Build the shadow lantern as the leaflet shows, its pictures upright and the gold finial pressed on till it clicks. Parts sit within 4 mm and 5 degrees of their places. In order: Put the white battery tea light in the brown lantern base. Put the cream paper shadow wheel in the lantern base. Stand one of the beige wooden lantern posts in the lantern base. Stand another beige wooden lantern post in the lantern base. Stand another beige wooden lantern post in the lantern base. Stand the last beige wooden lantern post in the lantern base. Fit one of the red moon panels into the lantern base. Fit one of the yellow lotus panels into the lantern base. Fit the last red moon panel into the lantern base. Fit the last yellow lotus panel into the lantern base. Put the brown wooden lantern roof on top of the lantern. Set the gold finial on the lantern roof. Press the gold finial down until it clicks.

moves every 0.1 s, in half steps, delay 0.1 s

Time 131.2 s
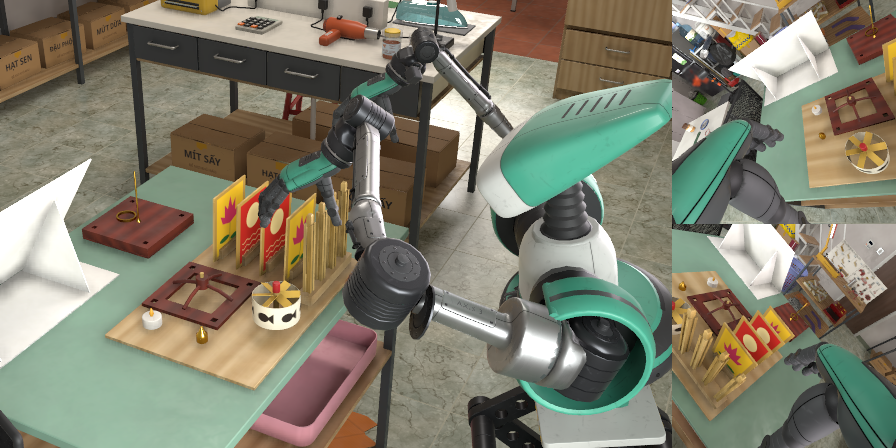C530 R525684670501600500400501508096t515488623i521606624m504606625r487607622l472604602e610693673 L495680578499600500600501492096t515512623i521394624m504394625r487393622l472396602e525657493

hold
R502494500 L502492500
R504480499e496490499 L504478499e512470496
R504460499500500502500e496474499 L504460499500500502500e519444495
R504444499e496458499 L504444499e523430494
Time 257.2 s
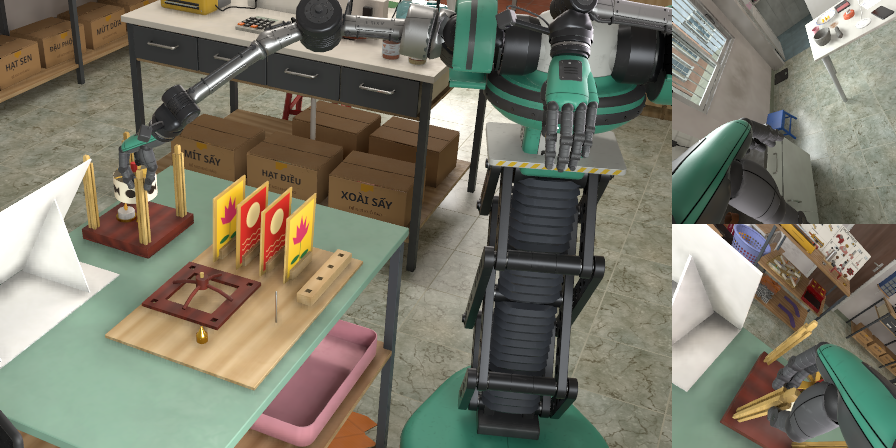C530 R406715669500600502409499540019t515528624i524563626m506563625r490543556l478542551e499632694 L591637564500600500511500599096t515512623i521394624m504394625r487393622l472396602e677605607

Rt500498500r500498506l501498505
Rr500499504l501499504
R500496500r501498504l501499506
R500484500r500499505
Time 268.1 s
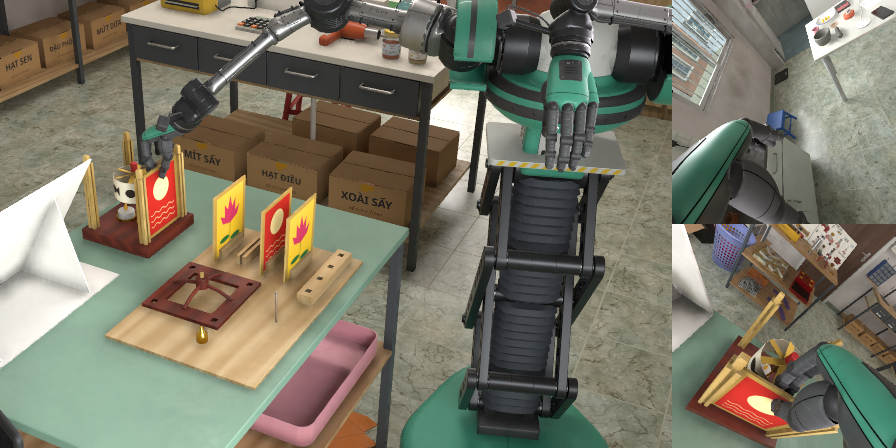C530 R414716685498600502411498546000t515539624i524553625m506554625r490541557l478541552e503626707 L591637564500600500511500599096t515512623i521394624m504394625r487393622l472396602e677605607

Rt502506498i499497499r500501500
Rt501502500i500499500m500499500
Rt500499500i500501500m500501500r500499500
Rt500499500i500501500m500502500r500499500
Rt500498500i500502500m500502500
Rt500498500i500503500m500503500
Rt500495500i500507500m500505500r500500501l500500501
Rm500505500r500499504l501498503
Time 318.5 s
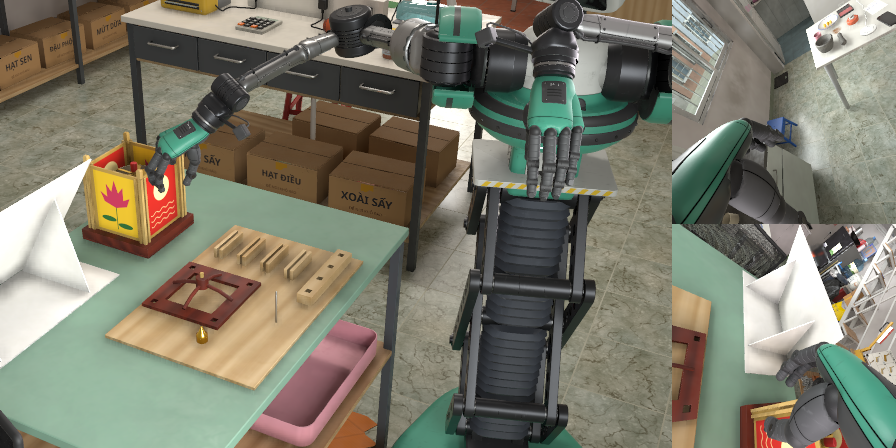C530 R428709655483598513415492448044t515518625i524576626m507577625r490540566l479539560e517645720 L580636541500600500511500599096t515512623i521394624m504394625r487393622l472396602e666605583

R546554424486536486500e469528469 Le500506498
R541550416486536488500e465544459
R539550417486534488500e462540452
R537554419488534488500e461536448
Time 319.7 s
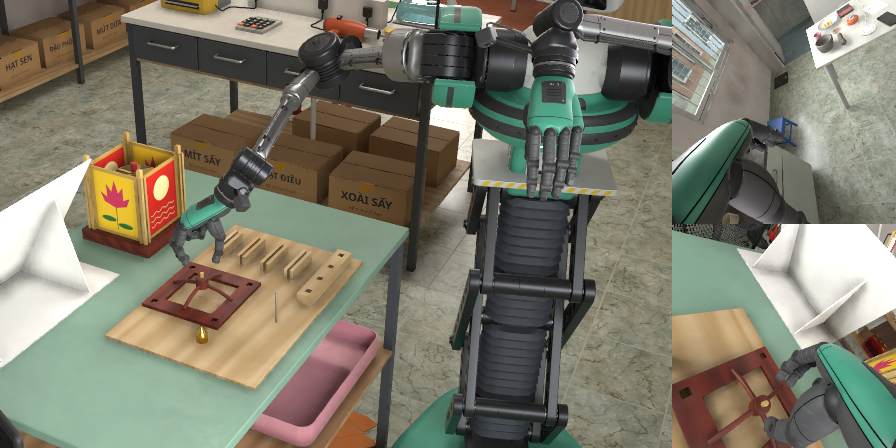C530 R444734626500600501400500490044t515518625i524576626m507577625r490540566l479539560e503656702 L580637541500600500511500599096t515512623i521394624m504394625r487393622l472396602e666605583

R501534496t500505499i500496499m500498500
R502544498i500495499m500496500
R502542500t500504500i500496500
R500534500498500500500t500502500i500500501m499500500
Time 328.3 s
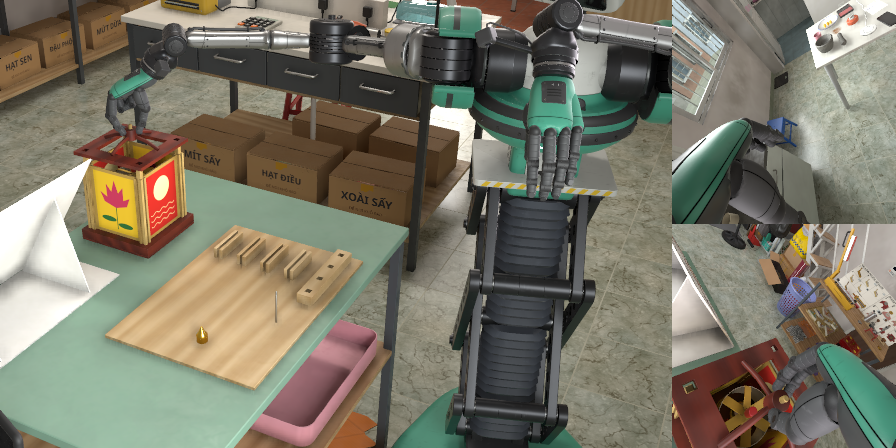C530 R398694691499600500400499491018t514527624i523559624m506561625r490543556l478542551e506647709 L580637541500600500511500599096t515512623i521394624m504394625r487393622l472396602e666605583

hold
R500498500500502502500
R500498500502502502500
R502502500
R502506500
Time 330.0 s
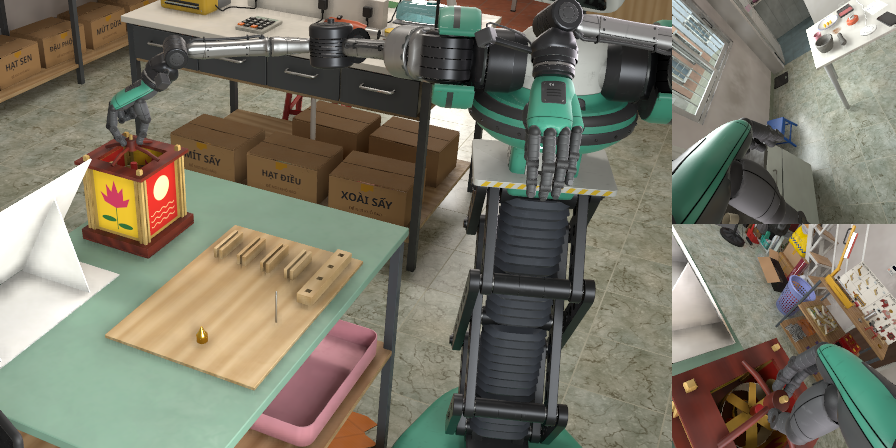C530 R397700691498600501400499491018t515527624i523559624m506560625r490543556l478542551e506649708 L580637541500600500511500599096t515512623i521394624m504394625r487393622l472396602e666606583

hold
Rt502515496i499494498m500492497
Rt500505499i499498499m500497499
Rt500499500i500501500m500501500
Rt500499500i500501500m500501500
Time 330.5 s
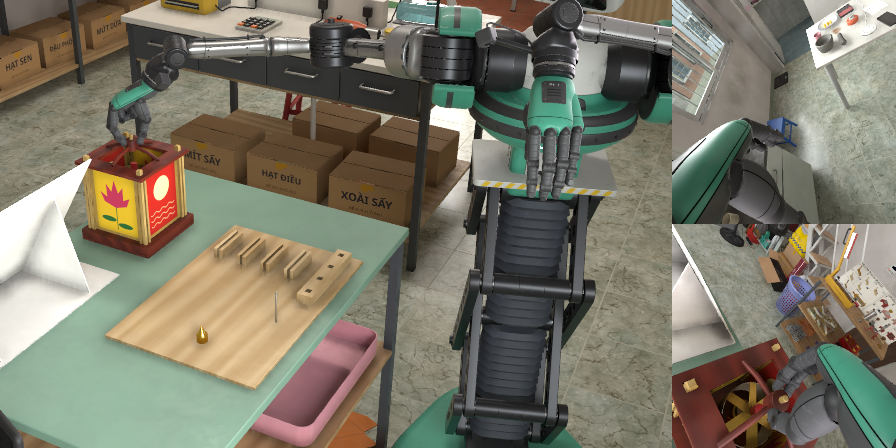C530 R398700691498600501400498491018t515527624i524560625m506561625r490543556l478542551e506649708 L580637541500600500511500599096t515512623i521394624m504394625r487393622l472396602e666605583

Rt500499500i500502500m500502500
Rt500498500i500502500m500502500
Rt500495499i500507500m500507499r500499501l500499501
R500500500t500495500i500508501m500508500r500499504l500500503
Rt500498500m500507500l501498505
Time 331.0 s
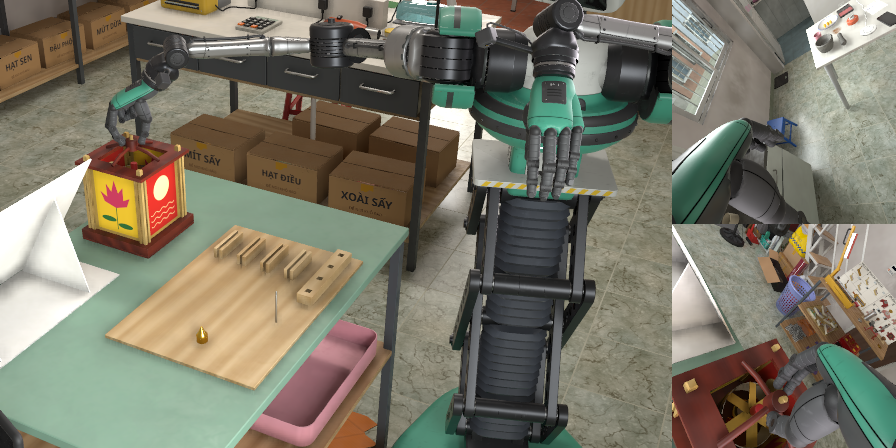C530 R398700691498600501400498491029t515522624i524565625m506566625r490542557l478541551e506649708 L580637541500600500511500599096t515512623i521394624m504394625r487393622l472396602e666605583

Rt500501500i500504500r500499507l500499503
R500496500t500502500i500502500l501498505
R500484500r500499505
R500466500t500499500i500502500m500502500r500500502l501499503
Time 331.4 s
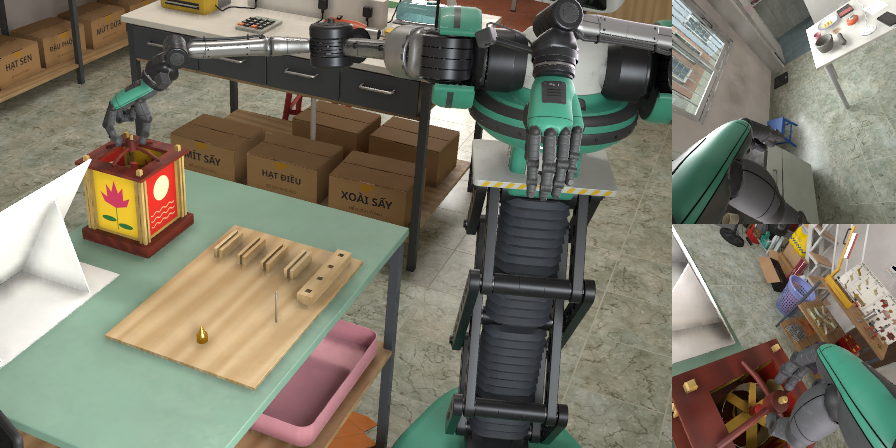C530 R397700691498600501400499491034t515522624i524571625m506571625r490541564l478539557e506649708 L580637541500600500511500599096t515512623i521394624m504394625r487393622l472396602e666606583

R502438500i500502500r500500501l500500502
R505422495500502500500r500500501
R526448473500508500500
R548492446500512500500
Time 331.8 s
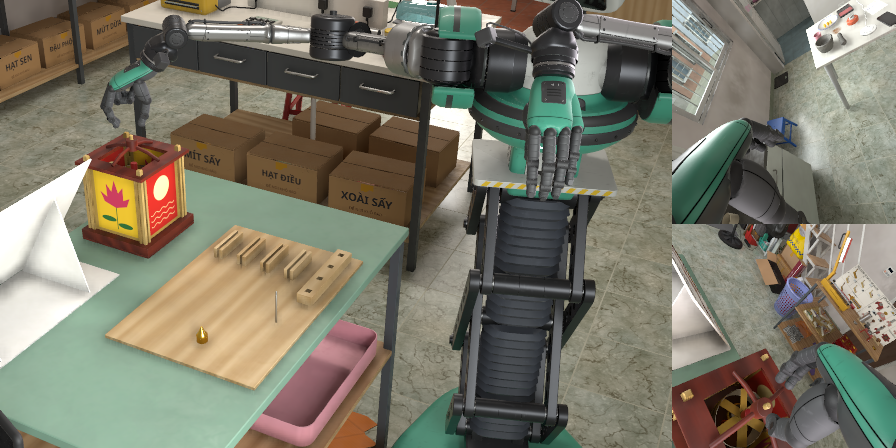C530 R398688691498600501400498493037t515521624i524573625m506573625r490540566l478539560e506645709 L580637541500600500511500599096t515512623i521394624m504394625r487393622l472396602e666605583

R563528429500514500500
R567542424500516498500e524510524
R567548424500516498500e516512514 Le500500500
R567550424498516498500e509512507 Le502500500
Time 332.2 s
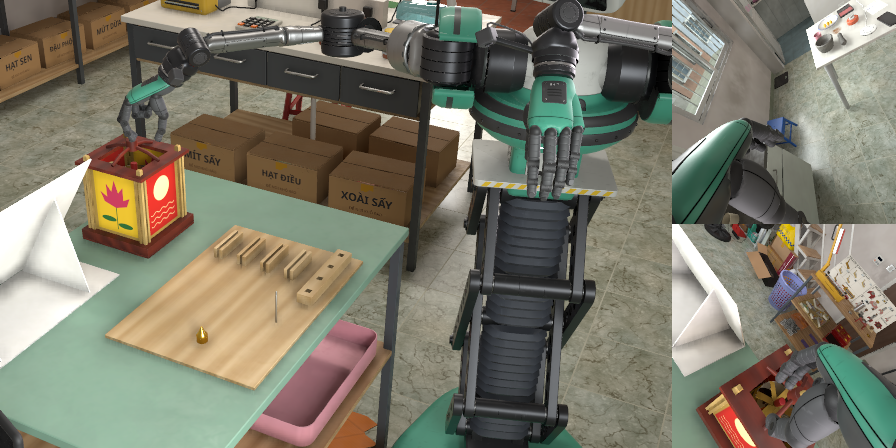C530 R411693677498600502400498503037t515521624i524573625m506573625r490540566l478539560e511644715 L580637541500600500511500599096t515512623i521394624m504394625r487393622l472396602e666606583

R564548423498516498500e502510500
R562550421500516498500
R560550419500516498500
R557550418500516498500
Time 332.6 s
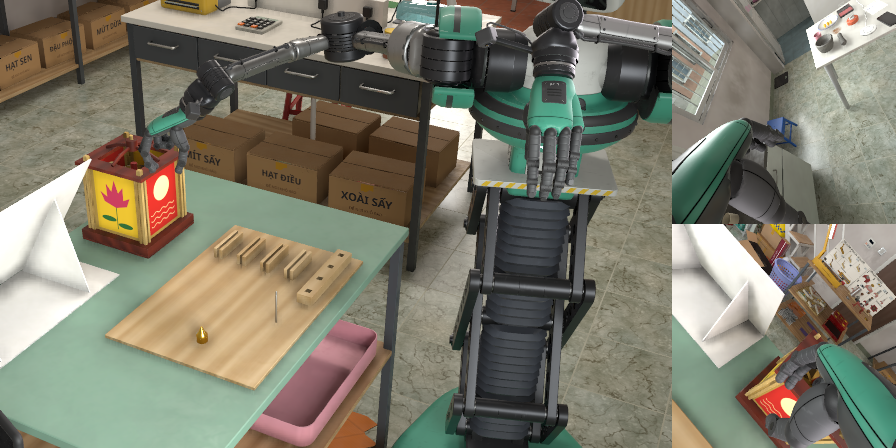C530 R423703661498600501401498514037t515521624i524573625m506573625r490540566l478539560e512647715 L580637541500600500511500599096t515512623i521394624m504394625r487393622l472396602e666606583

R553550414498518498500
R549548413498518498500
R542550412500516498500e456514442
R540550408500516498500e452512431
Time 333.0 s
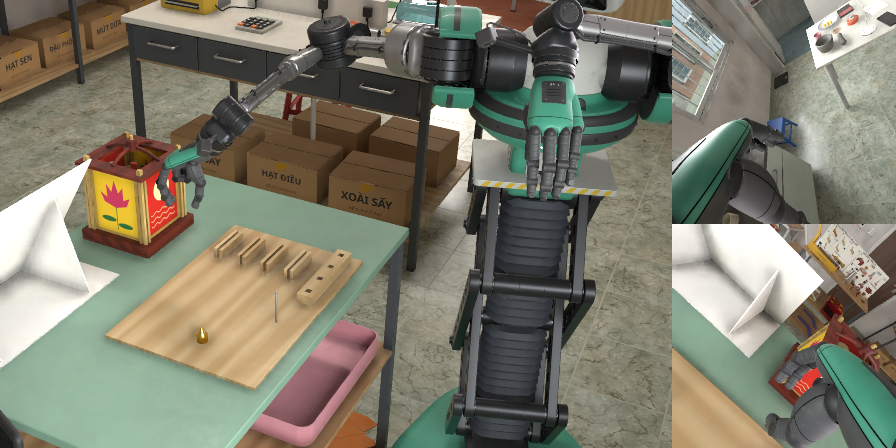C530 R434714643499600500404499527037t515521624i524573625m506573625r490540566l478539560e506648709 L580637541500600500511500599096t515512623i521394624m504394625r487393622l472396602e666606583

R535550405500516500500e451506421
R533548403500516498500e448490407
R527546404500516498500e448470393
R523544405500516500500e451454374
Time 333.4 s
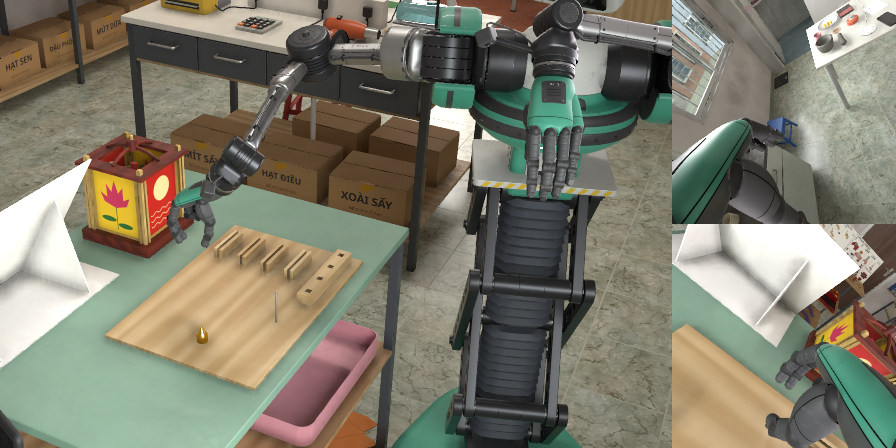C530 R441724624500600501407499537037t515521624i524573625m506573625r490540566l478539560e496649693 L580637541500600500511500599096t515512623i521394624m504394625r487393622l472396602e666606583

R523548403500516500500e463456362
R524548401498516500500e479472358
R522546401498516500500e497492361
R523546405500516498500e509512371
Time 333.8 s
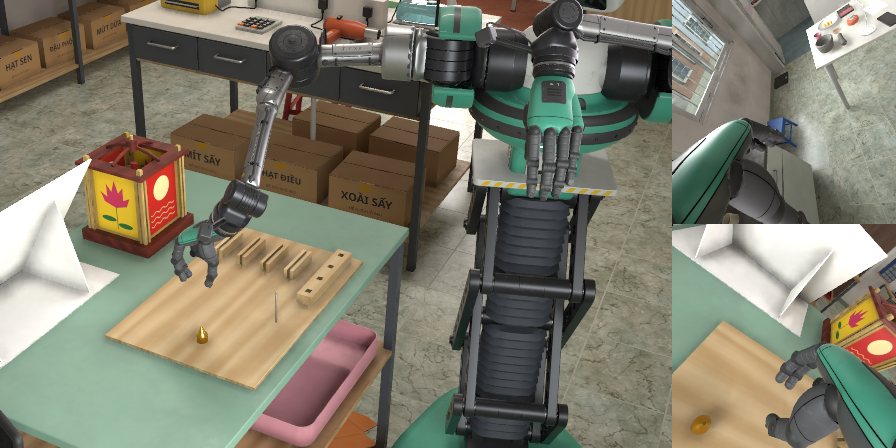C530 R445734604499600500412499548037t515521624i524573625m506573625r490540566l478539560e488641666 L580637541500600500511500599096t515512623i521394624m504394625r487393622l472396602e666605583

R521542419500514498500e517520392
R516528439500510498500
R507512466
hold
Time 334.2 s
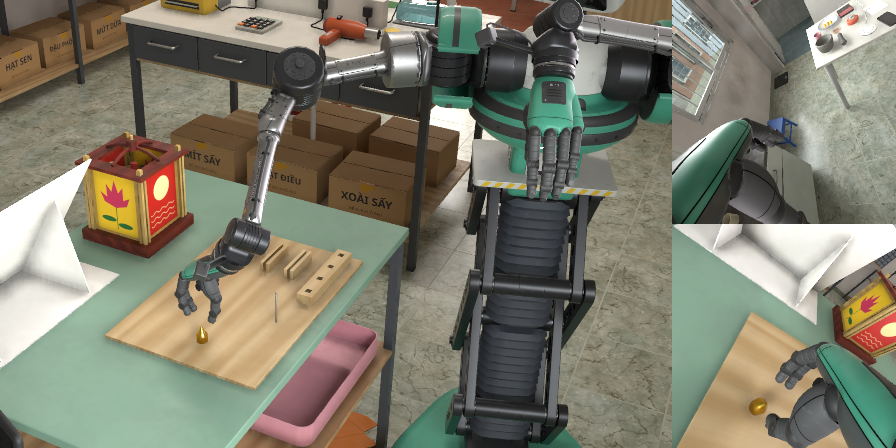C530 R448741589500600501417500556037t515521624i524573625m506573625r490540566l478539560e490644643 L580637541500600500511500599096t515512623i521394624m504394625r487393622l472396602e666606583

hold
hold
R500516500
R500534498t500502500i500498500m500497500
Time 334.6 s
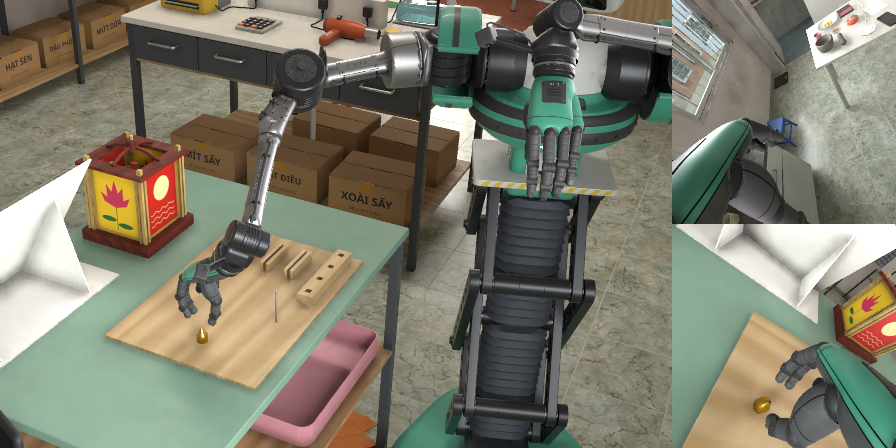C530 R448742589500600500417500555037t515521624i524573625m506573625r490540566l478539560e491644642 L580637541500600500511500599096t515512623i521394624m504394625r487393622l472396602e666606583

R500542498i500499500m500499500
R498540500498500502500t501507499i500497499m500496499r500500498l501500499
R500532500t500503500i500497500m500497500r500500499l501500500
R500524500t500504500i500498500m500497499l501500499
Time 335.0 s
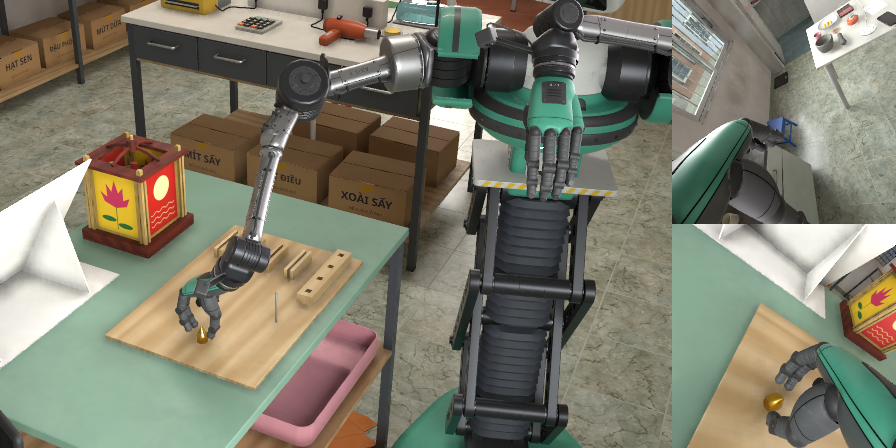C530 R448750589500600500417500555031t515525624i524571625m506571625r490540565l479539559e492648638 L580637541500600500511500599096t515512623i521394624m504394625r487393622l472396602e666606583

R500512500t500498501i500500501m500499501r500500501l500500501
Rt500502500i500499500m500498500l500500501
Rt501508498i500496499m500496499r500500498l500500498
Rt500502500i500497500m500497500r500500501l501500500
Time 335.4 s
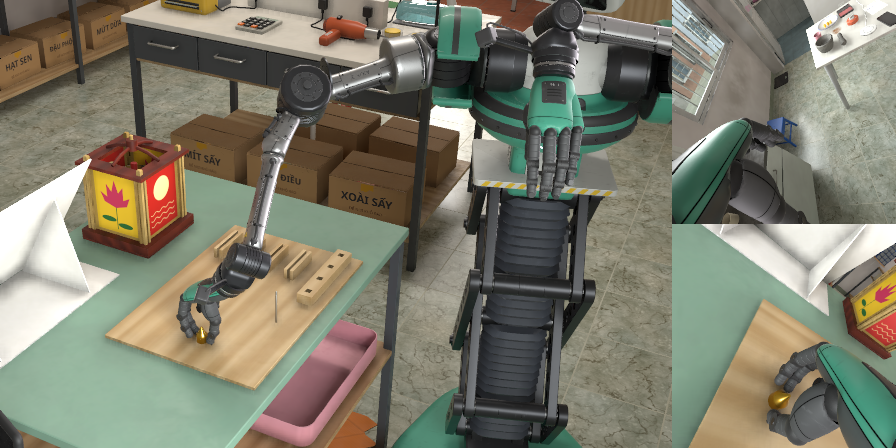C530 R448752589500600500417500555027t515526624i524569625m506568625r490540566l479539560e493649636 L580637541500600500511500599096t515512623i521394624m504394625r487393622l472396602e666606583

Rt500502500i500496500m500496500r500500501l501500500
Ri500497501m500496501r500500501l500500501
Rt499502501i500496500m500495500
Ri500495500m500495500
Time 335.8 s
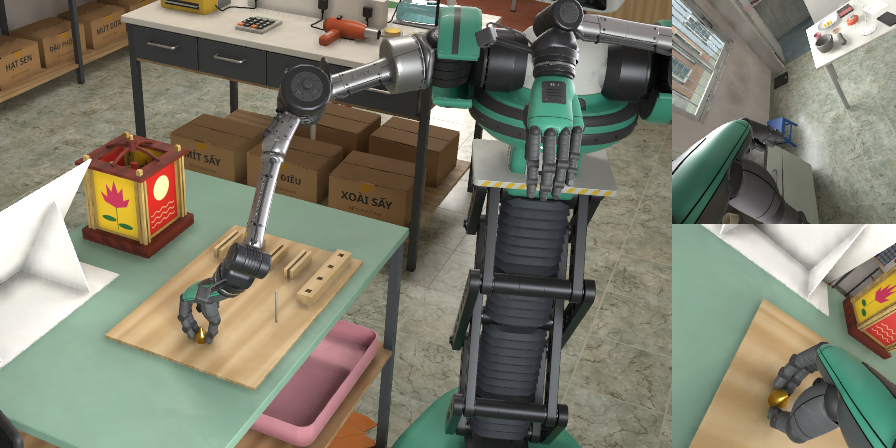C530 R448752589500600500417500555020t516529624i524565626m506563625r490540566l479539559e493649636 L580637541500600500511500599096t515512623i521394624m504394625r487393622l472396602e666606583

Rt500498501i500494500m500499500
Rt500498500i500495500
Rt500502499i500499499m500498499
Rt501510498i500499499m500496499r500500499
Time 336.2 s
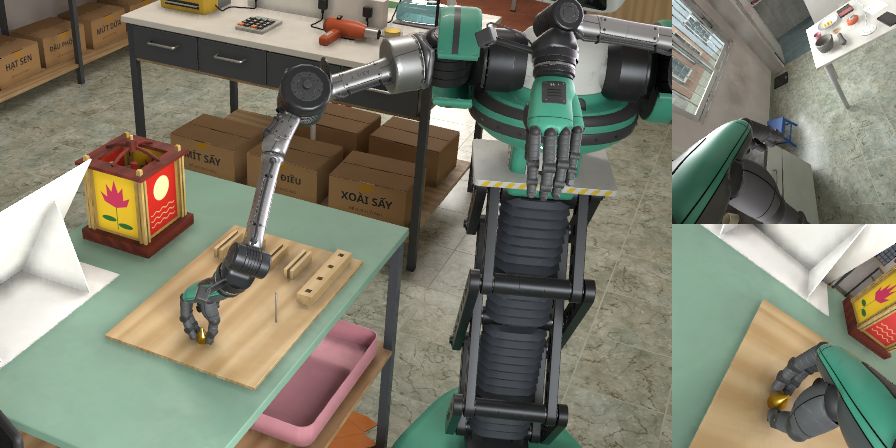C530 R448752589499600500417500555018t515527625i524559626m506561626r490540566l479539559e493649636 L580637541500600500511500599096t515512623i521394624m504394625r487393622l472396602e666606583

Rt501514497i499498499m500495498r500500497l501500497
Rt501510498
Rt500509498i499495499m499494498r500500497
Rt500510497i499494498m499493497r500500497l501500497
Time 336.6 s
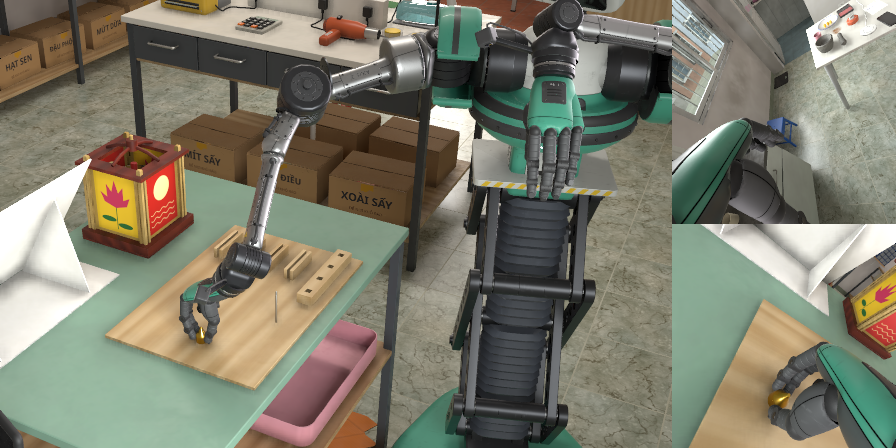C530 R448752589500600500417500555015t516531624i524561625m507561626r490540563l479539557e493649636 L580637541500600500511500599096t515512623i521394624m504394625r487393622l472396602e666606583

R500492500t500511497
R500484500r500500497
R500474500t500513497r500500497l500500498
R500470502l500500498
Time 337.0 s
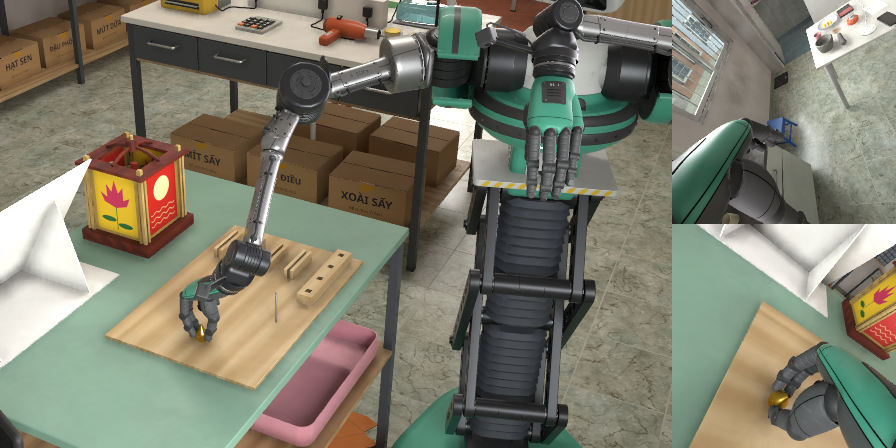C530 R448750588499600500417500555014t515530624i524560625m506560625r490540560l479539554e493649637 L580637541500600500511500599096t515512623i521394624m504394625r487393622l472396602e666606583

R500470502t500513496r500501497l500501498
R500476502
R500486500t501513496i499494498m500493497l500501499
Rr499501499l500501499
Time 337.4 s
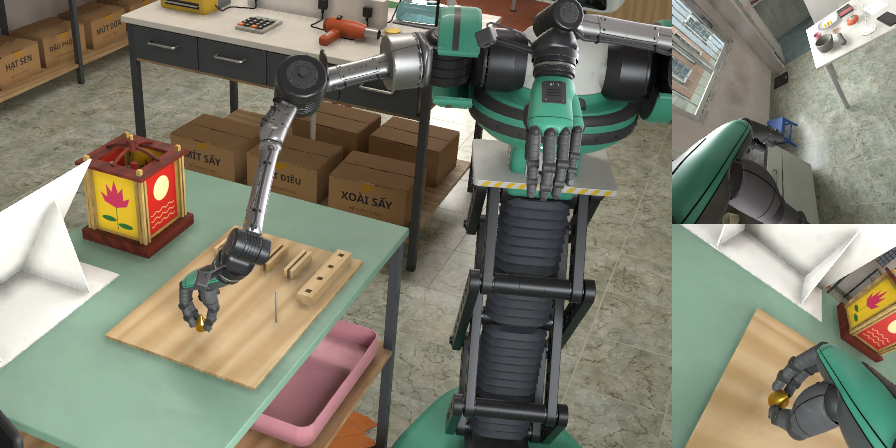C530 R448745589499600500417500555014t515531624i524560625m506560625r490541557l479540552e491646640 L580637541500600500511500599096t515512623i521394624m504394625r487393622l472396602e666606583

Rt501514496
Rr500502499l500501499
R499498504
R491486520t500515496m500492497
R480474540i499493498
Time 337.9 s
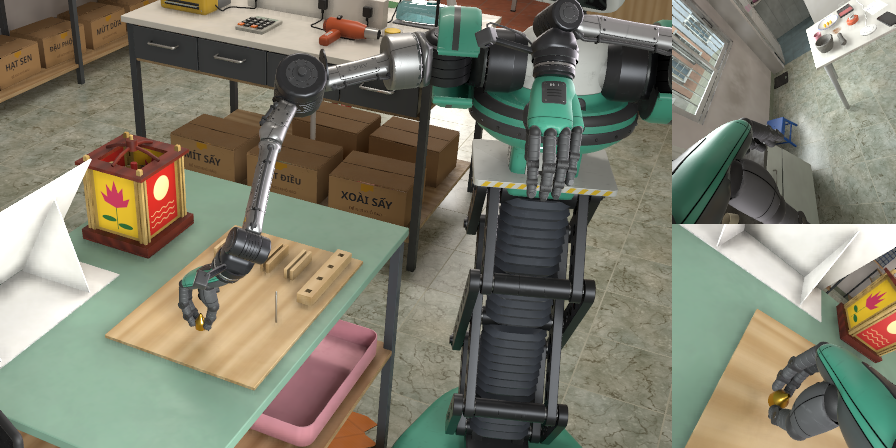C530 R448745589500600500417500555014t515531624i524560625m506560625r490543556l478541551e491646640 L580637541500600500511500599096t515512623i521394624m504394625r487393622l472396602e666606583

R468458564500498500500t500515495r499501500
R461448581500496498500t501516495
R456442590500496498500
R456444592500496500500
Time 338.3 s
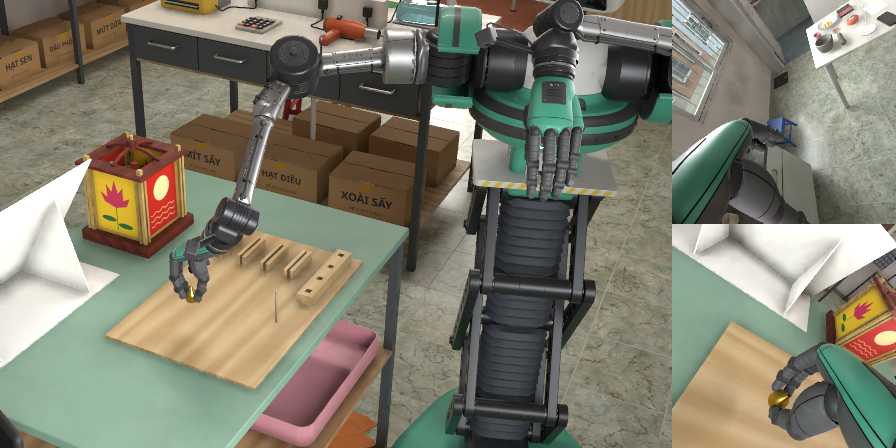C530 R441736603500600500416500554014t515531624i524560625m506561625r490543556l478541551e488642654 L580637541500600500511500599096t515512623i521394624m504394625r487393622l472396602e666606583

R456444590500496500500
R456444590500496500500e514498599
R456442588e520502596
R456444590500496500500
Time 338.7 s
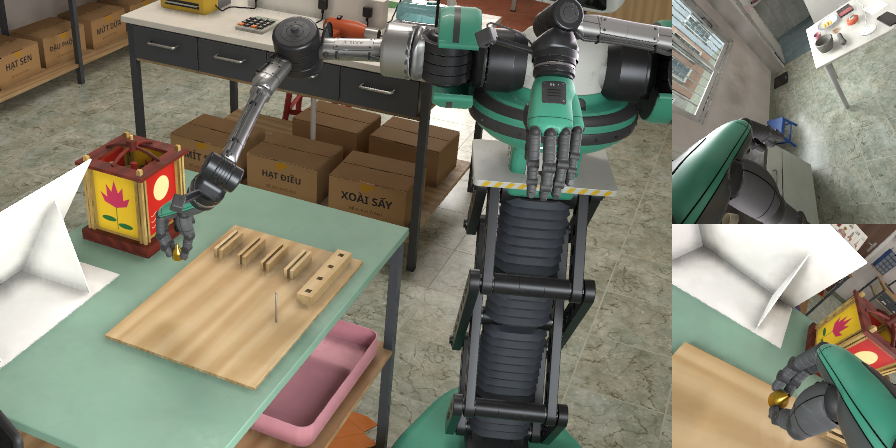C530 R432724621500600500414500552014t515531624i524560625m506561625r490543556l478541551e489640676 L580637541500600500511500599096t515512623i521394624m504394625r487393622l472396602e666606583

R454442591500496500500
R454444591500496500500
R456442588
R456444590500496500500
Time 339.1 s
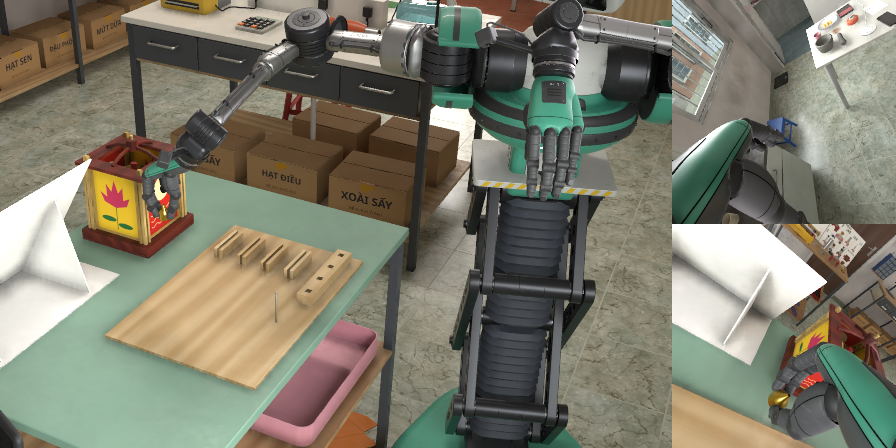C530 R423713639501600499413501549014t515531624i524560625m506561625r490543556l478541551e494640692 L580637541500600500511500599096t515512623i521394624m504394625r487393622l472396602e666606583

R456442590e528498550
R456442590498496500500e525500542
R456444588e527498538
R456444590500496502500e521494531
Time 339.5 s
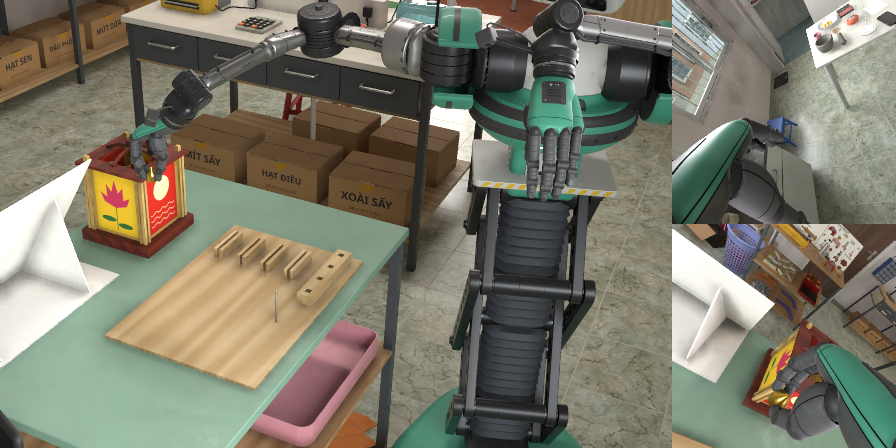C530 R414701658501600498412502547014t515531624i524560625m506561625r490543556l478541551e500639702 L580637541500600500511500599096t515512623i521394624m504394625r487393622l472396602e666606583

R456444590500496502500
R456442590500496500500
R456446590
R457450586500496500500
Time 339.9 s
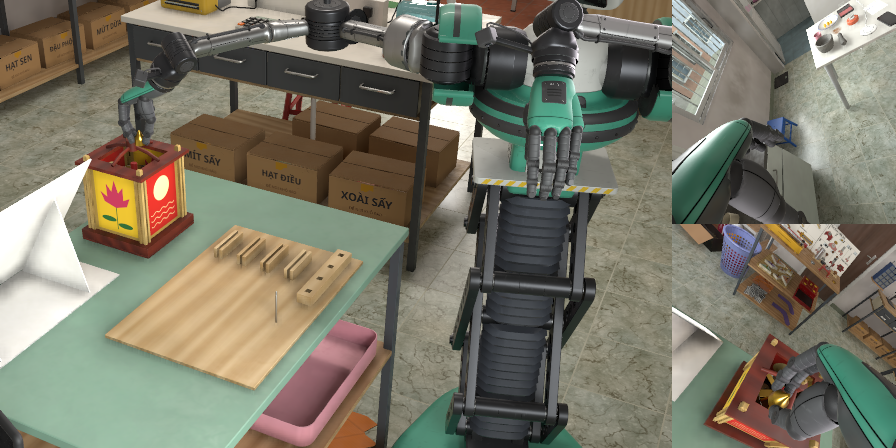C530 R406690676501600498411502545014t515531624i524560625m506561625r490543556l478541551e503637707 L580637541500600500511500599096t515512623i521394624m504394625r487393622l472396602e666605583

R462478577
R468510564500498502500m500491496
R480534538500498502500
R492544515
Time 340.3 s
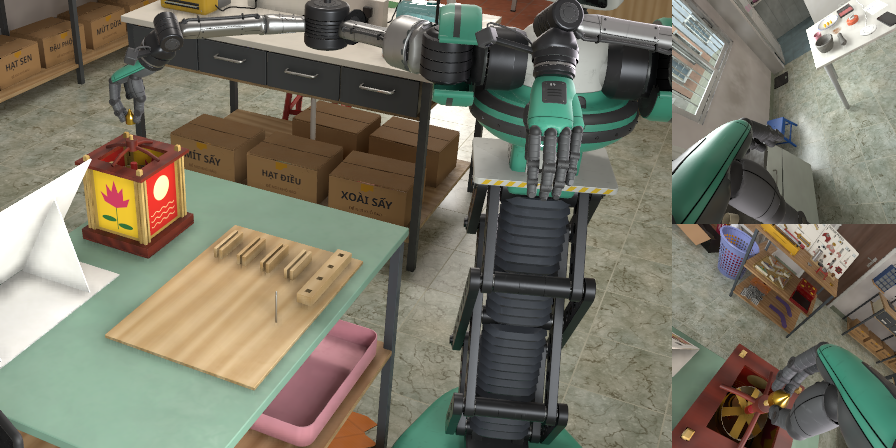C530 R398687691501600498410502543014t515531624i524560625m507561625r490543556l478541551e503637706 L580637541500600500511500599096t515512623i521394624m504394625r487393622l472396602e666605583

R500530500
hold
R502500500
hold
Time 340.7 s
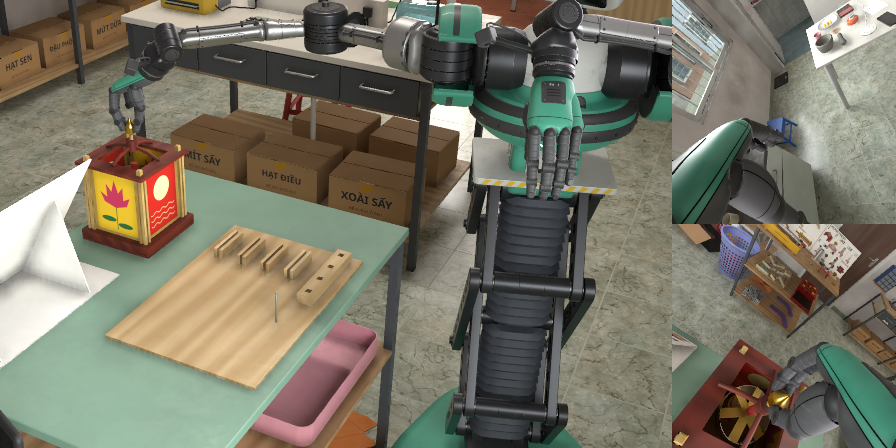C530 R398692692501600498409502542014t515531624i524559625m507561625r490543556l478541551e503639706 L580637541500600500511500599096t515512623i521394624m504394625r487393622l472396602e666605583

hold
R500504500
R500510500
R500514500
R502514500
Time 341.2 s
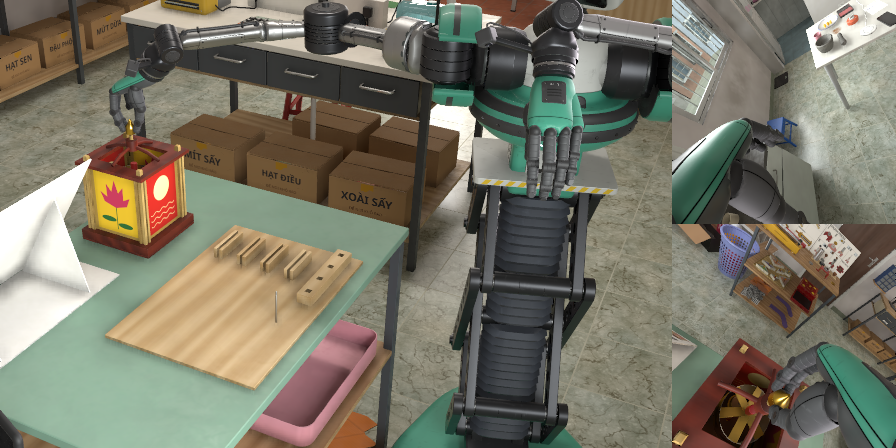C530 R398693692501600498409502542014t515531624i524559625m507561625r490543556l478541551e503639706 L580637541500600500511500599096t515512623i521394624m504394625r487393622l472396602e666605583

R502508500
R500502500
hold
hold
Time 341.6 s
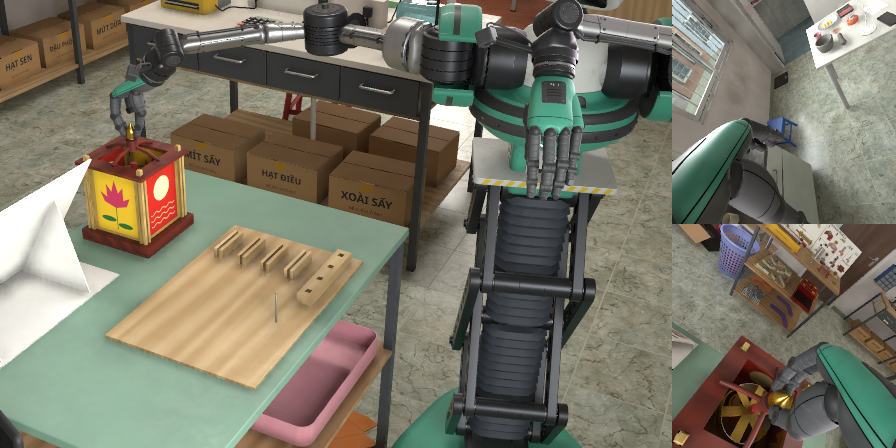C530 R398695692501600498409502542014t515531624i524559625m507561625r490543556l478541551e503640706 L580637541500600500511500599096t515512623i521394624m504394625r487393622l472396602e666605583

R500504500t502518494i498492497m499489495
R500508500t502517495m499490496
R500508500502500500500t500506499i499497500m500497499
Rt500499500i500501500m500501500
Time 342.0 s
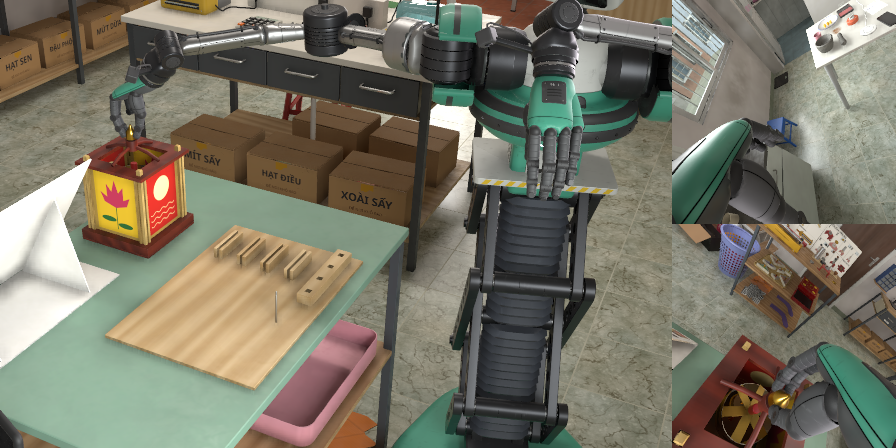C530 R398696692501600498409502542014t515531624i524559625m506560625r490543556l478541551e502640706 L580637541500600500511500599096t515512623i521394624m504394625r487393622l472396602e666605583

Rt500499500i500502500m500502500
Rt500498500i500502500m500502500
Rt500498500i500503500m500503500
Rt500496500i500504500m501504500
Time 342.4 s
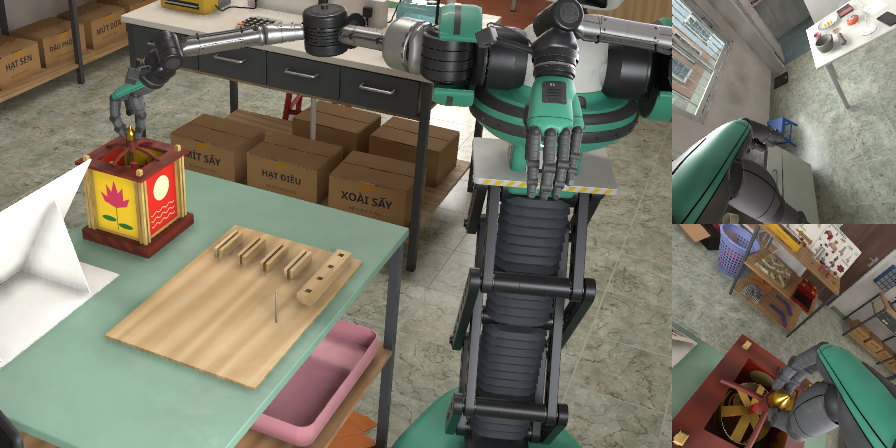C530 R398696692501600499409501542018t515528625i524562625m506563626r490543556l478541551e502640706 L580637541500600500511500599096t515512623i521394624m504394625r487393622l472396602e666605583

hold
Rt500499500i500503500m500503500r500498503l500500503
Ri500502500r500499503l500499503
R500496500t500503500i499500500m499499500r500499505l501498506
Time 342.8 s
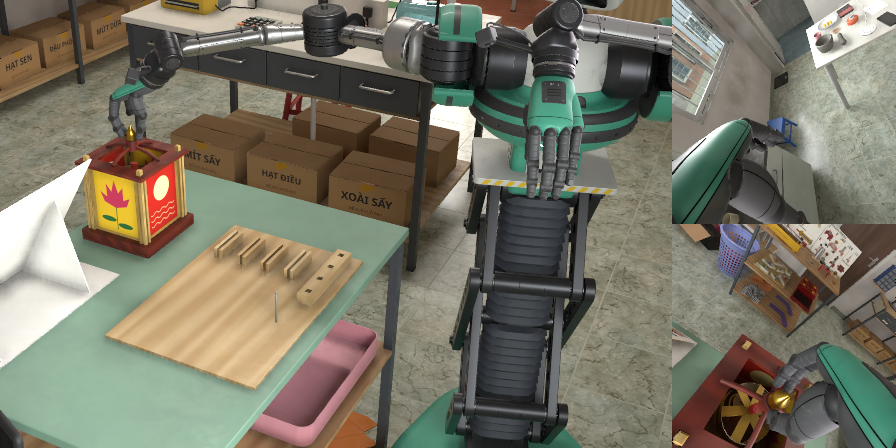C530 R398697692501600499409501542025t515526625i524566625m507567626r490542558l478541552e502640706 L580637541500600500511500599096t515512623i521394624m504394625r487393622l472396602e666605583

R502488500i500499500r500499503l500499503
R502480498500500502500t500504500i500497500m500497500r500498507l501499506
R502478498502500502500t500506500i500495500m500495500
R502480500502500502500t500506500i500495500m500495500
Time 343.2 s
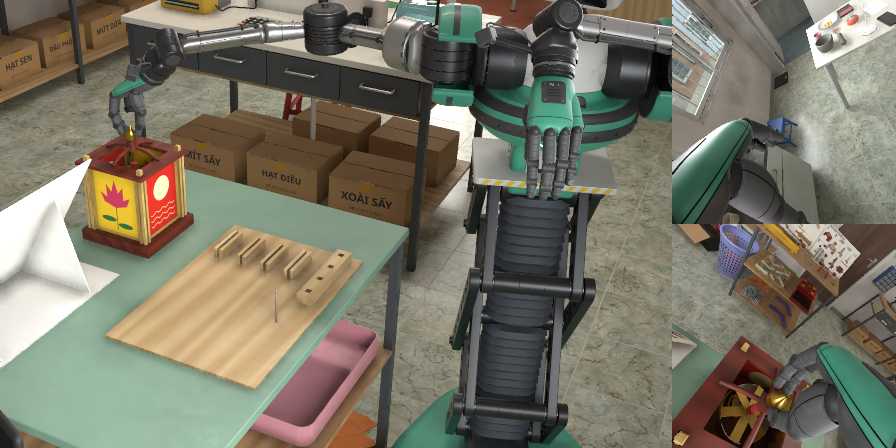C530 R398694692500600499409501543020t515529625i524564625m506565626r490540564l478539558e503639706 L580637541500600500511500599096t515512623i521394624m504394625r487393622l472396602e666605583

R502488500t500506500i500495500m500494500
Rt500505500i500495500m500494500
R500504500t500505500i500495500m500494500
R500510500t500506500i500494500m500494500
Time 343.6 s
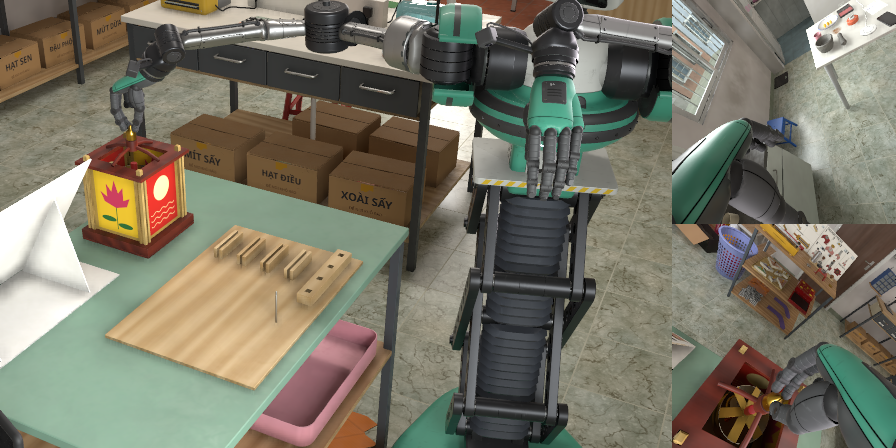C530 R398692692500600500409500543007t515536625i524558626m506558626r490540566l479539560e503638707 L580637541500600500511500599096t515512623i521394624m504394625r487393622l472396602e666605583

R500514500t500501500i500494500m500500499
R500518500t500504499i500497500m500497499
R500522498t500510496i499497498m500494497r500500499l500500499
R498524498r500500497l500500498
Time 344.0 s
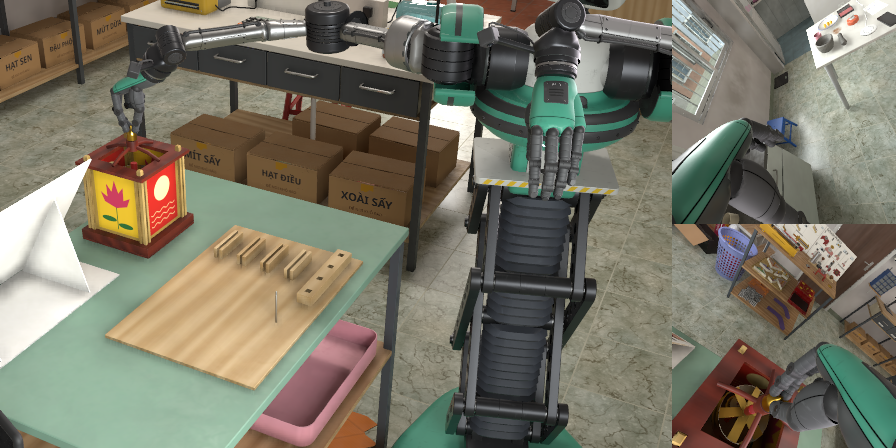C530 R399693692499600500409499542004t515536625i524553626m507558625r490540566l479539560e503639706 L580637541499600500511500599096t515512623i521394624m504394625r487393622l472396602e666605583

Rl500500497
R498520500
R498508500
R498496500m499494499r500501499
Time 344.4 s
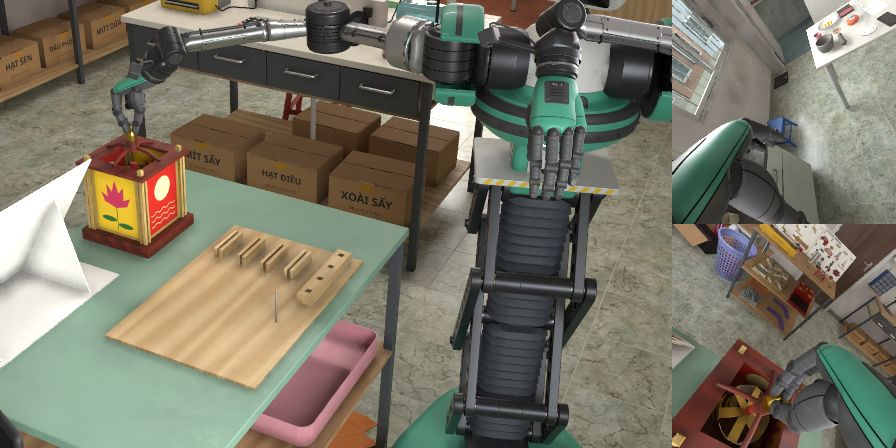C530 R399693692499600500409499542004t516537625i524553625m507558625r490540563l478539557e503639706 L581637541499600500511500599096t515512623i521394624m504394625r487393622l472396602e666605583

R498494498t500505498i500502500m499498499r500501500
Rt500495500i501510501m500505500r500500502l501500501
Rt500488500i501513500m500510499r500500502l500500502
Rt500486500i500513500m500511499r500500502
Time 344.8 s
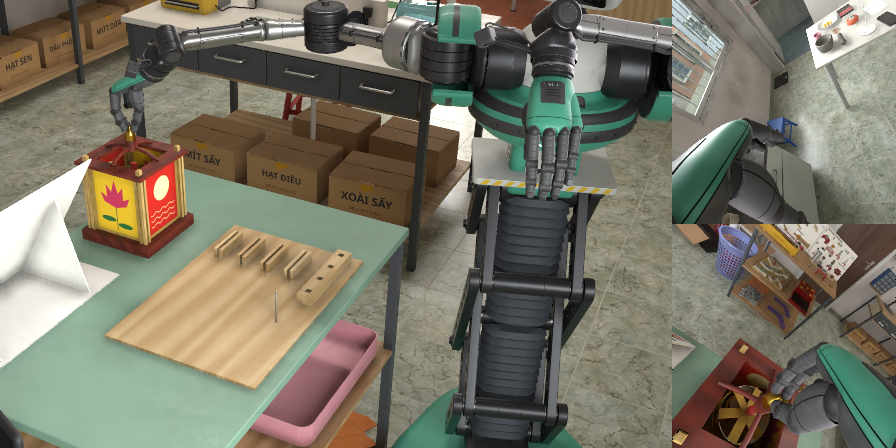C530 R398692691500600500409500542008t515536624i524559625m506560625r490540564l479539558e503638706 L579637541500600500511500599096t515512623i521394624m504394625r487393622l472396602e666605583

Rt500491500m500507500
Rr500500501l501500501
hold
hold
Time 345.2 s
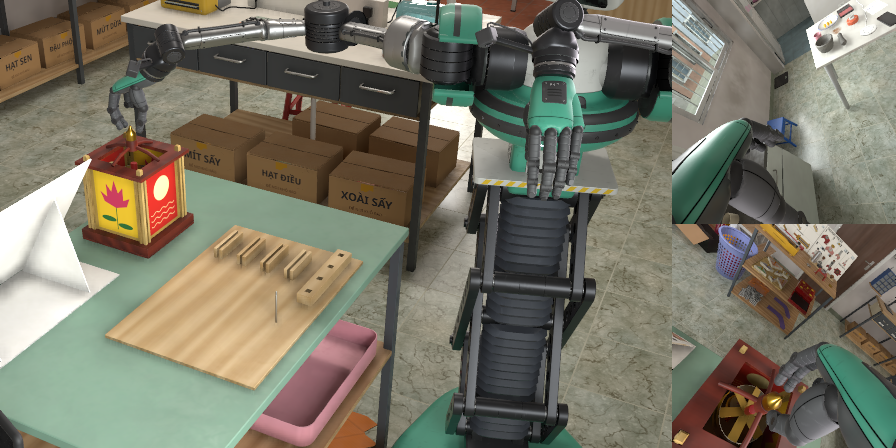C530 R398692691500600500409500543029t515524624i524569625m506569625r490540566l479539559e503638706 L580637541500600500511500599096t515512623i521394624m504394625r487393622l472396602e666605583

hold
hold
R500510502
R500520502
R500522500
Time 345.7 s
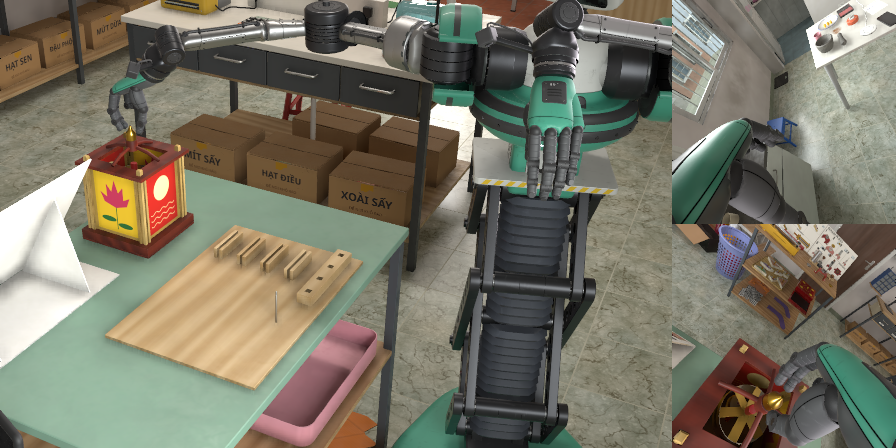C530 R398693692500600500409500543030t515524624i524569625m506569625r490540566l479539560e503638706 L580637541500600500511500599096t515512623i521394624m504394625r487393622l472396602e666605583

R500518500
hold
hold
hold
